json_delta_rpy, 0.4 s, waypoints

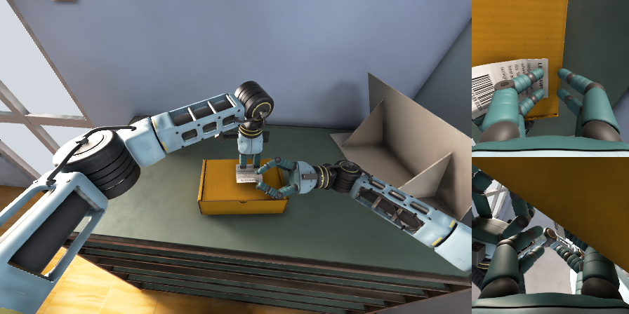R 441 -69 941, -5 100 3, -80 -2 -59, 23, tips 18 -18 131, 19 21 131, -19 18 131, -19 -18 131. L 539 -39 907, 17 0 -99, 99 3 17, 19, tips 18 18 131, 19 -17 131, -19 -17 131, -19 18 131. Base. Head 0 45. Camera 134 -1 1328, 71 0 -71, 0 -100 0

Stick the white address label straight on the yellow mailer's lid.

{"right": {"position": {"x": -3.6, "y": -1.9, "z": 4.1}, "rotation": {"roll": 0.0, "pitch": 0.2, "yaw": 0.1}, "grip": 0.19, "thumb": {"thumb_x": 0.0, "thumb_y": -0.7, "thumb_z": 0.0}, "index": {"index_x": 0.0, "index_y": -2.0, "index_z": 0.5}, "middle": {"middle_x": 0.0, "middle_y": -0.6, "middle_z": -0.1}, "ring": {"ring_x": 0.0, "ring_y": -0.1, "ring_z": -0.1}}, "left": {"position": {"x": 0.9, "y": 0.3, "z": -5.0}, "rotation": {"roll": 0.2, "pitch": -0.2, "yaw": 0.1}, "grip": 0.22, "thumb": {"thumb_x": 0.0, "thumb_y": 0.8, "thumb_z": 0.0}, "index": {"index_x": 0.0, "index_y": -4.7, "index_z": 1.4}, "middle": {"middle_x": 0.0, "middle_y": -4.9, "middle_z": 2.1}, "ring": {"ring_x": 0.0, "ring_y": 0.5, "ring_z": 0.0}}, "head": {"pan": -0.1, "tilt": 0.0}}
